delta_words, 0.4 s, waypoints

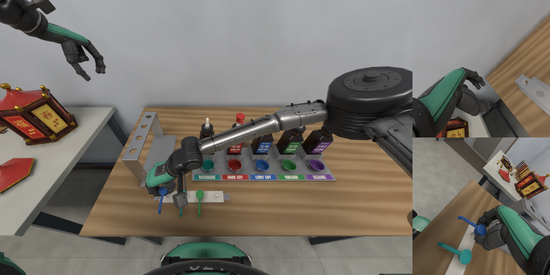R -141 462 181, -1 100 0, -100 -1 -1, 15, tips 15 31 124, 24 61 125, 6 61 125, -10 40 59, -21 40 53. L -367 185 456, 1 100 0, -21 0 -98, 39, tips 15 -20 125, 24 -74 125, 6 -74 125, -10 -40 66, -21 -39 60. Base. Head 0 41. Camera 518, 0 73 68, 100 0 0

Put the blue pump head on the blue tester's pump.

R right 36 up 85 away 18 tipaway 0 close 14t503523491i498487496m499487494r499501498l500501499 L right 0t500499500i500500500m500500500r500500500l501500500 B500500500
